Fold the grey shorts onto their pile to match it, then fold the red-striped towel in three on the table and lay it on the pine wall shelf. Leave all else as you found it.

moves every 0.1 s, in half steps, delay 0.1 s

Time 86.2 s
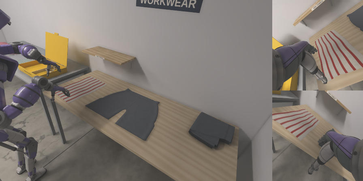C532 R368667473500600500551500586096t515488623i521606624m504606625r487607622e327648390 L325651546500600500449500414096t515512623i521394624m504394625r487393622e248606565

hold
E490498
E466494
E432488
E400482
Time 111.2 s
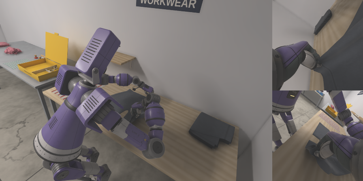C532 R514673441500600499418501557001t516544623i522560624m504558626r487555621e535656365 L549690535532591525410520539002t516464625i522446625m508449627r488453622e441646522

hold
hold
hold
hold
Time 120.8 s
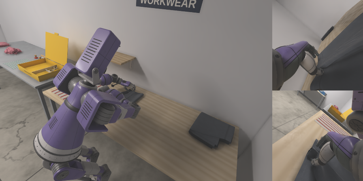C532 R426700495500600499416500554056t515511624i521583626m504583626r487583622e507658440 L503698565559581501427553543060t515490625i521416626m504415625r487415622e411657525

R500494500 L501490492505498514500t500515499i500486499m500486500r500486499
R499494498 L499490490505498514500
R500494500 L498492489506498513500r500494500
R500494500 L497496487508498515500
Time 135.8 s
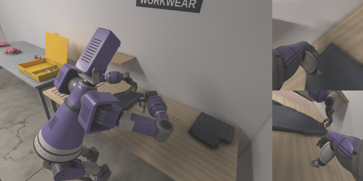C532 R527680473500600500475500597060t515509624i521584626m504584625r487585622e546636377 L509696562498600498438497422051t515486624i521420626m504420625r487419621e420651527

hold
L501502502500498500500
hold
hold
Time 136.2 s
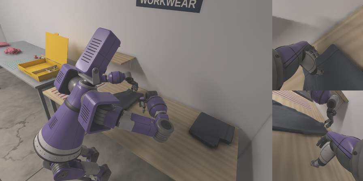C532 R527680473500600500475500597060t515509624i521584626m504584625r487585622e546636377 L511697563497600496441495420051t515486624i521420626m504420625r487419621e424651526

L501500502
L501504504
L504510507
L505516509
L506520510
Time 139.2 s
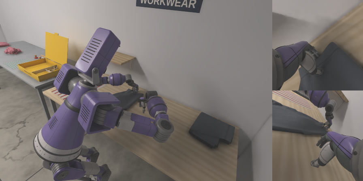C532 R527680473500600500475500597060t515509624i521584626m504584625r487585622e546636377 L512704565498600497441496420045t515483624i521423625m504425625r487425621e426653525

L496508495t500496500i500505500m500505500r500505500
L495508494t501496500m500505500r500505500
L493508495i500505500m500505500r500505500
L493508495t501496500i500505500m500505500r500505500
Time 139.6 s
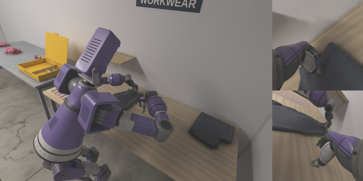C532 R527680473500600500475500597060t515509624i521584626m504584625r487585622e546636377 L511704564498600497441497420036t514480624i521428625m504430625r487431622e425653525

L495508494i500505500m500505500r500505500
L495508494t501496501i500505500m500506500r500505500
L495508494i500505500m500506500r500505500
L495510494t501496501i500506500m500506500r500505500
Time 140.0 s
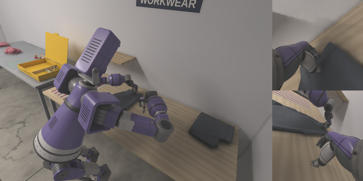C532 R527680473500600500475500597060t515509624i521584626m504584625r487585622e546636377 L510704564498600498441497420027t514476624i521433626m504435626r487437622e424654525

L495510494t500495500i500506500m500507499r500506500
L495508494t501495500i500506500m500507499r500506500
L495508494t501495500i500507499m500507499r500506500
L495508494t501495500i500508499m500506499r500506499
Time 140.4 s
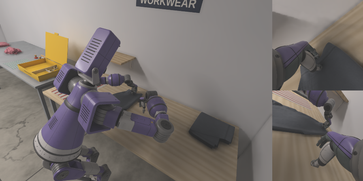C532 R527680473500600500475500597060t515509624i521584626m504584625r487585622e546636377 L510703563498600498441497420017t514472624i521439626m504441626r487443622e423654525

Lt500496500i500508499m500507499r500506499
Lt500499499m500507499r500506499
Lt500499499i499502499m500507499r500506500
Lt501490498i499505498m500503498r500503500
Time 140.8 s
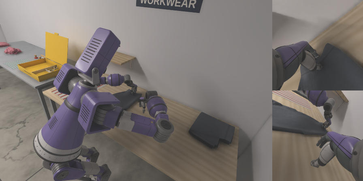C532 R527680473500600500475500597060t515509624i521584626m504584625r487585622e546636377 L509703562499600498441497420012t515471625i522445626m504445627r487449622e422654525

Lt502477494i499511496m501505496
Lt503467488i499517493m501508495
Lt504466486i499516493m501510495
L497508500
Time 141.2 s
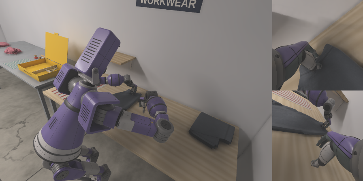C532 R527680473500600500475500597060t515509624i521584626m504584625r487585622e546636377 L509703562498600498440497420005t515467624i522448625m504447625r487451622e422654525

Lr501502499
Lt503468486m501510496
Li492513494
L500498500
L497494497i493515493m500511495
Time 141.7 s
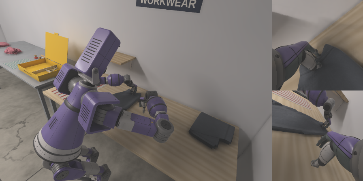C532 R527680473500600500475500597060t515509624i521584626m504584625r487585622e546636377 L509703562498600498440497420003t516466624i527449625m505447625r487451622e422654525

L495484494i496518492
L491472489t504469486
L488460484
L486454475502500499500t505468486i499519492
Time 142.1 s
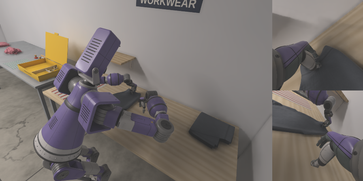C532 R527680473500600500475500597060t515509624i521584626m504584625r487585622e546636377 L508700561498600498441497420003t514465624i520447625m504447626r487451622e420653526

L483454472
L481462472503500500500i499519491m501511495
L482472476503500500500
L487480479502500499500t504467485m501512494r500501500
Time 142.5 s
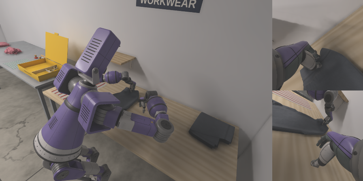C532 R527680473500600500475500597060t515509624i521584626m504584625r487585622e546636377 L505691555499600499441499420003t515466624i523448626m504448626r488452622e416651528

L492488488i498519491
hold
hold
L500500500
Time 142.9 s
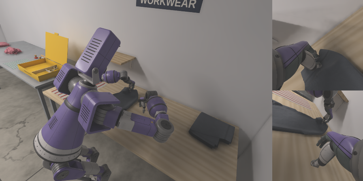C532 R527680473500600500475500597060t515509624i521584626m504584625r487585622e546636377 L503688552500600500441500420003t515466624i523448626m506448626r487452622e413651528

hold
hold
L487496479502500499500
L473492460503500497500
L466488450503500497500e463498503
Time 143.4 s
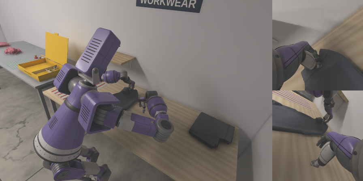C532 R527680473500600500475500597060t515509624i521584626m504584625r487585622e546636377 L502688551500600500441500420003t515466624i524448626m506448626r487452622e412651528

L466490450503500497500e467496502
L466490450504500499500
L468492454504500499500
L481494472502500499500
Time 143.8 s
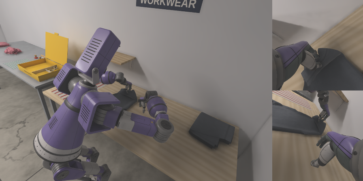C532 R527680473500600500475500597060t515509624i521584626m504584625r487585622e546636377 L495686541502600504441504420003t516466624i524448626m507448626r487452622e405651528

L492498488
hold
hold
hold
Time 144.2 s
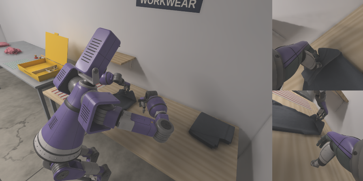C532 R527680473500600500475500597060t515509624i521584626m504584625r487585622e546636377 L492685537503600504441505420003t516466624i524448626m507448626r487452622e402651528

R500496500 L501494502
R500482500e493506501 L501482502e504504489
R501464502502500499500e486502502 L501464502502500499500e504502478
R501448502e483490502 L501448502e506492473
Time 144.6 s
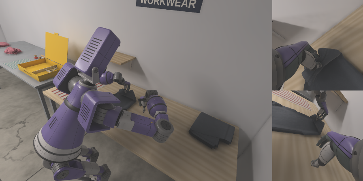C532 R527678473500600500475500597060t515509624i521584626m504584625r487585622e545636377 L493682537503600504441505420003t516466624i524448626m507448626r487452622e403652527

R500442500e486480505 L500440500e510484475
R500444500e486474505 L500442500e509478476
R500454500e484470503 L500452500e504474478
R500456500e483468502 L500454500502500499500e503472476
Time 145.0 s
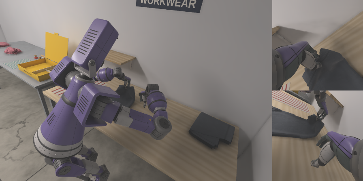C532 R527666473500600501475499597060t515509624i521584626m504584625r487585622e542632378 L493670537504600505441506420003t516466624i524448626m507448626r487452622e405649522

R500456500e480470502 L500456500e503472473
R499466498e477474501 L499466498e505476469
R499480498e473478500 L499480498498500501500e504480465
R499500498498500501500e479498500 L499502498498500504500e505498469
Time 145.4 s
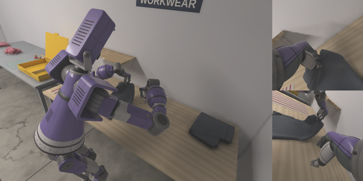C532 R527657473500600501475499597060t515509624i521584626m504584625r487585622e538626378 L493661537504600505441507420003t516466624i524448626m507448626r487452622e405643517

R499508498e489508502 L499508498e505508482
hold
hold
hold
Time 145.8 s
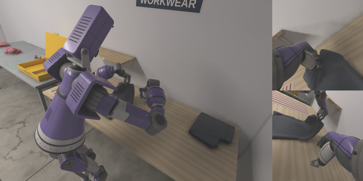C532 R527658473500600500475500597060t515509624i521584626m504584625r487585622e535626378 L492663537502600505441505420003t516466624i524448626m507448626r487452622e406643512

hold
hold
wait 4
L496498493499500498500
L491496484
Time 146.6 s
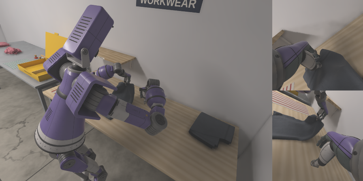C532 R527658473500600500475500597060t515509624i521584626m504584625r487585622e535626378 L492662537502600505441505420003t516466624i524448626m507448626r487452622e406643512

L485494476
L481492469
L476492460
L470494454
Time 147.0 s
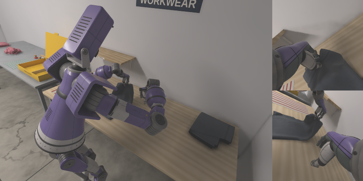C532 R527658473500600500475500597060t515509624i521584626m504584625r487585622e535626378 L489661531503600504441505420003t516466624i524448626m507448626r487452622e404644512

L468494451
L468496451
L469498453
L471502451
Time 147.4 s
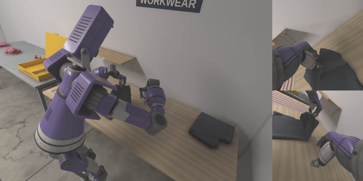C532 R527658473500600500475500597060t515509624i521584626m504584625r487585622e535626378 L482660521503600505441506420003t516466624i524448626m507448626r487452622e399646510

L469506450
L469512453499500498500
L469518453e470508487
L469524453500500500500e470508487
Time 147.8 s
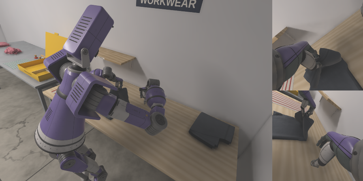C532 R527658473500600500475500597060t515509624i521584626m504584625r487585622e535626378 L476662511504600504441506420003t516466624i524448626m507448626r487452622e394649507

L471528451
L472530456
L474530459
L481526469500500500500
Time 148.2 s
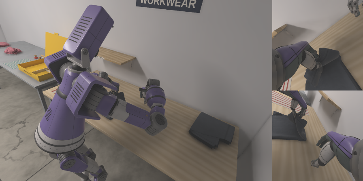C532 R527658473500600500475500597060t515509624i521584626m504584625r487585622e535626378 L470668501504600505441506420003t516466624i524448626m507448626r487452622e388651503

L490516482
hold
hold
hold
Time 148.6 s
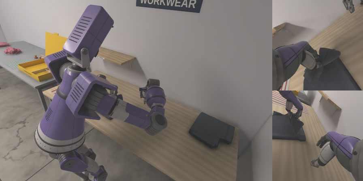C532 R527658473500600500475500597060t515509624i521584626m504584625r487585622e535626378 L468671498504600505441506420003t516466624i524448626m507448626r487452622e385652501

hold
hold
hold
hold
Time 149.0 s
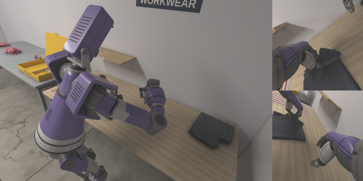C532 R527658473500600500475500597060t515509624i521584626m504584625r487585622e535626378 L468671498504600505441506420003t516466624i524448626m507448626r487452622e385652501

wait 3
L499504498
L498512494
L494520490498500501500
L492526488497500503500
L490534485497500505500
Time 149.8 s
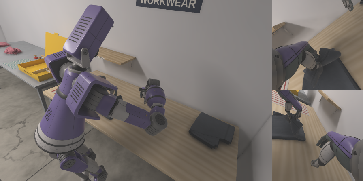C532 R527658473500600500475500597060t515509624i521584626m504584625r487585622e535626378 L467673497504600504441506420003t516466624i524448626m507448626r487452622e384653500

L487538479495502504500
L486540475495502504500
L485540476
L485538476500500500500e480502486
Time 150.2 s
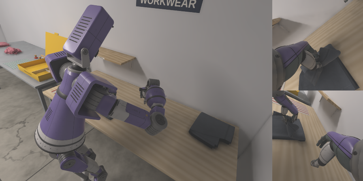C532 R527658473500600500475500597060t515509624i521584626m504584625r487585622e535626378 L465681493501600501440502420003t516466624i524448626m507448626r487452622e380654497

L482538473503500497500e474500486
L481536472505500496500
L482534471505500496500
L483530475503500497500
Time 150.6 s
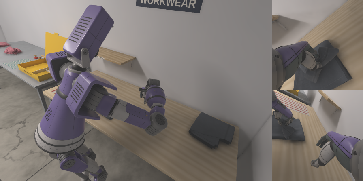C532 R527658473500600500475500597060t515509624i521584626m504584625r487585622e535626378 L461689488502600503440504420003t516466624i524448626m507448626r487452622e375654493

L486526478503500497500
L488518484
L492512488502500499500
L496506493
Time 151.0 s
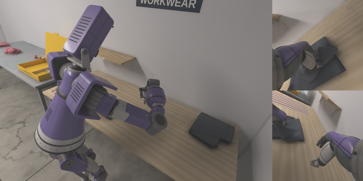C532 R527658473500600500475500597060t515509624i521584626m504584625r487585622e535626378 L458695483504600505440507420003t516466624i524448626m507448626r487452622e371655489

hold
L500500500
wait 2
L500500500
Lt503469487i496517492m498510495r500499500
L499500496497500503500t501484494i498503498m498498498r499489502
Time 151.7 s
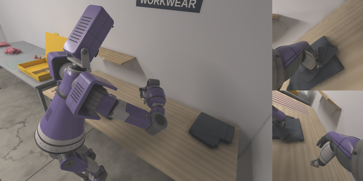C532 R527658473500600500475500597060t515509624i521584626m504584625r487585622e535626378 L458695482504600506440507420003t516466624i524448626m507448626r487452622e370655489

L498502494495500504500t500510500i499480501m498479500r498472501
L496502493494500505500t501526501i500472501m500467501r500466500
L496500493494500505500t500530500i499471498m500473499
L496500493494500505500t500520500i499482498r502489498
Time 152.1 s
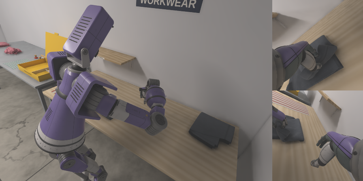C532 R527658473500600500475500597060t515509624i521584626m504584625r487585622e535626378 L457696481502600503440504420027t515473625i522432627m504429626r486428623e371655488

L498502494494500505500t500506499i500493499m500497499r501496499
L498502494494500505500i500499500
L498502494493500504500
L496500493493500504500
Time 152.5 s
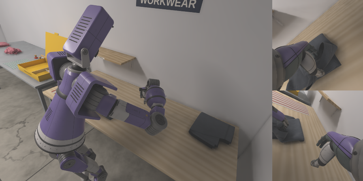C532 R527658473500600500475500597060t515509624i521584626m504584625r487585622e535626378 L456696480498600499440498420062t515492624i521415625m504415625r488416622e372656488

L496500490494500505500
L498500486495498504500
L500500479495496504500
L500498476493496504500
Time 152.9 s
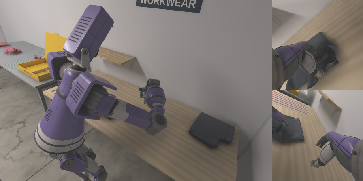C532 R527658473500600500475500597060t515509624i521584626m504584625r487585622e535626378 L456696477495600494441493420061t515491624i521416625m504416625r488415622e373657488

L501498477493496504500
L500498479495496504500e515510490
L499500477495496504500e515510490
L500498476494496502500
